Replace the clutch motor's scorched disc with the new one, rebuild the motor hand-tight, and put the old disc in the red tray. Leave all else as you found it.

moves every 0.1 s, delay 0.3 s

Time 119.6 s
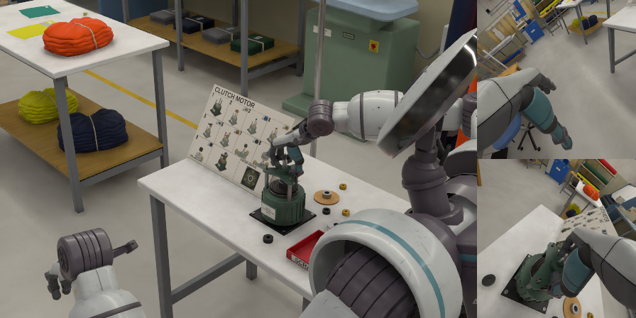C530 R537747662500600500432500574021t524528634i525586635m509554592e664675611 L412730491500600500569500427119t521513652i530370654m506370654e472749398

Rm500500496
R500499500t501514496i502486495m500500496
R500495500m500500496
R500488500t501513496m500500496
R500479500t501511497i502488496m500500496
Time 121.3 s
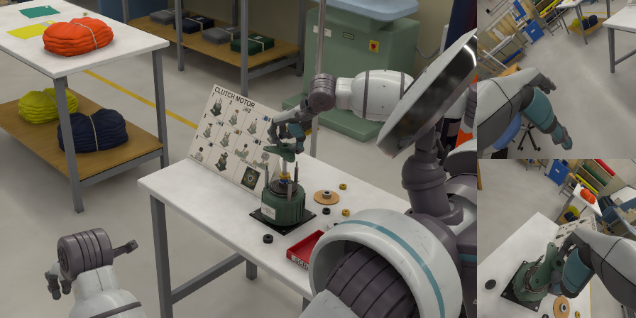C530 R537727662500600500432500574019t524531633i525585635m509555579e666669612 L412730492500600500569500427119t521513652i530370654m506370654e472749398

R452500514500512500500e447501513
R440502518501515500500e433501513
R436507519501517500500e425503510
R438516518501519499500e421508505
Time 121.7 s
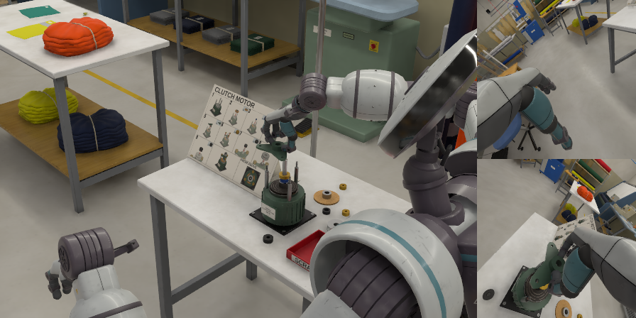C530 R529727665500600499438501579019t524531633i525585635m509555579e659669613 L412730491500600500569500427119t521513652i530370654m506370654e472749398

R445528516502521499500e425513499
R453542513502522500500e431519494
R468555510502521500500e444525491
R480562506502519500500e456529489
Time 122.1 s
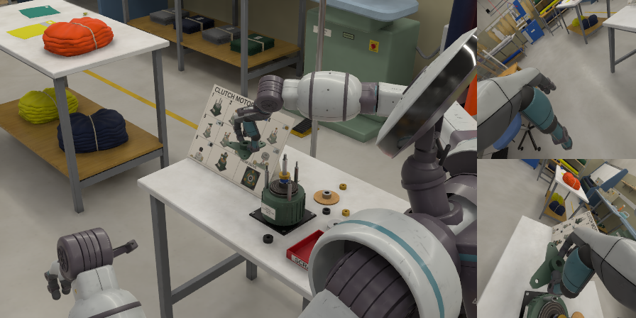C530 R503731673501600498460502592019t524531633i525585635m509555579e630671618 L412730492500600499569499427119t521513652i530370654m506370654e472749398

R492566503502518500500e467532488
R498566501502517500500e473532487
R501565500502516500500e475532486
R500560499502514500500e475530485
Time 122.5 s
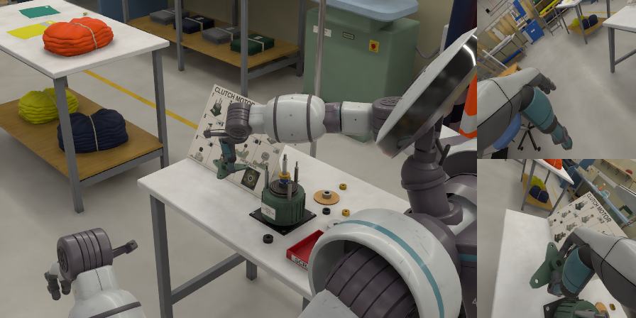C530 R491755676501600498488502599019t524531633i525585635m509555579e605681614 L411730492500600499569499427119t521513652i530370654m506370654e472749398

R500546499502510500500e480523487
R500531500501506500500
R501519500
R501514499
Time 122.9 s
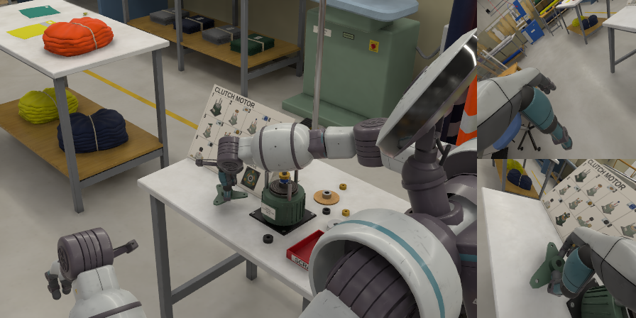C530 R491781676500600499509501600019t524531633i525585635m509555579e593694609 L412730492500600500569499427119t521513652i530370654m506370654e472749398

R501508499
hold
hold
Rt501509497i502489496
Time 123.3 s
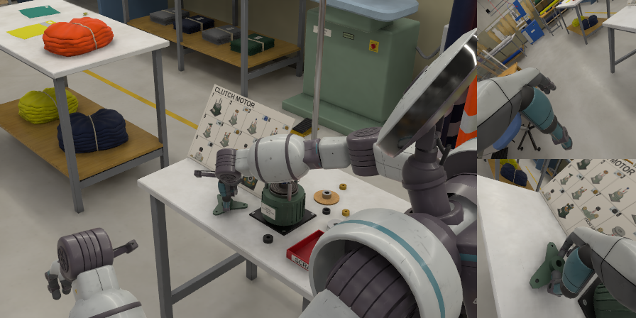C530 R491789676500600499513501599019t524531633i525585635m509555579e589699605 L412730492500600500569500427119t521513652i530370654m506370654e472749398

R500500501500499500500t500503499i501496499
R500499501500500500500t500499500i500500501
Ri499500500
R500500500t500499500i500500499
R500499500500499500500t500499499i500500499
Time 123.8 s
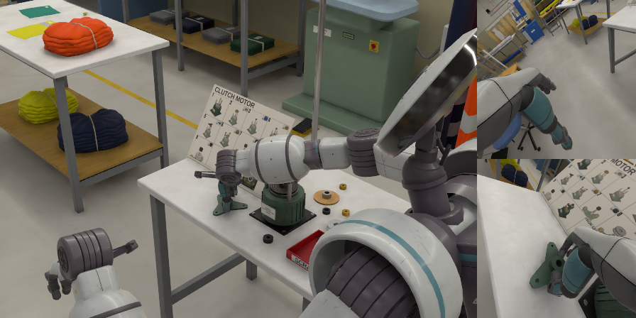C530 R491789676500600500512500599019t525531633i526585635m509555579e589699605 L412730491500600500569500427119t521513652i530370654m506370654e472749398

R500489500t500497499i500502499
R500476500500498501500t500494500i499506500m500499504
R500461499500494503500t500494500i499506500m500500507e522479513
R502452499500489504500t500498500i500503500m500501509e532475517
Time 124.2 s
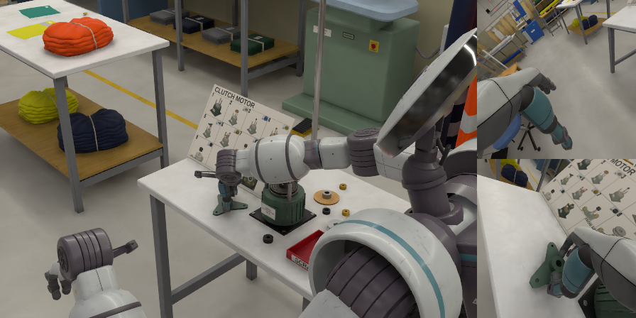C530 R491788676500600500512500599022t524529633i525587635m509555579e589699605 L412730492500600500569499427119t521513652i530370654m506370654e472749398

R502443501500486505500m500500508e537472517
R502441500499485506500m500499506e537474514
R504438499498485507500m500499504e539474512
R508439498497484507500m500500503e543475510
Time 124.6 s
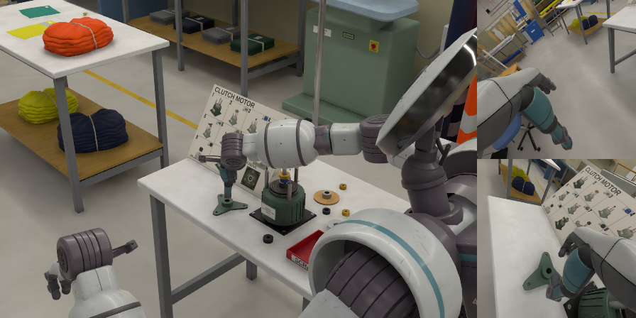C530 R491771676496600501501499600030t524523633i525592635m509555587e598692610 L412730492500600500569500427119t521513652i530370654m506370654e472749398

R517443496497482507500e549478509
R525445494497481508500e556480506
R538455490496480508500e565485502
R548467486495480508500e570490498
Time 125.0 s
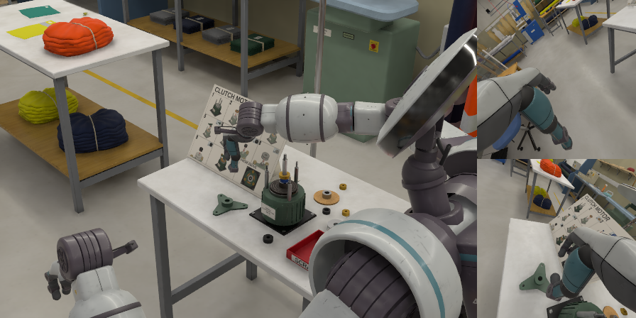C530 R493746676487599497479500598029t524524633i525592635m509554592e614681616 L412730491500600500569499427119t521513652i530370654m506370654e472749398

R555483484495481507500e572496493
R558493483495483506500e570498488
R560499483495484505500e567498484
R557504483494486505500e559499483
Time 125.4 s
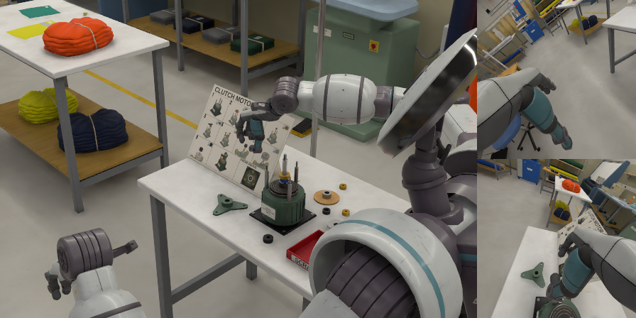C530 R509729671479597489453499588029t524524633i525592635m509555593e640674617 L412730491500600500569500427119t521513652i530370654m506370654e472749398

R541523487495490504500e541505486
R523542493497494502500e519511492
R508551497498497501500e504514497
R502548500e498513499
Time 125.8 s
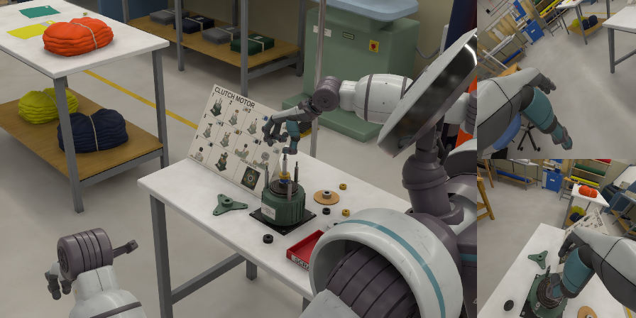C530 R533729663475595480435500576029t524524633i525592635m509555593e667674611 L412730491500600500569500427119t521513652i530370654m506370654e472749398

R500536500
R501523500
R501512499
R500504499
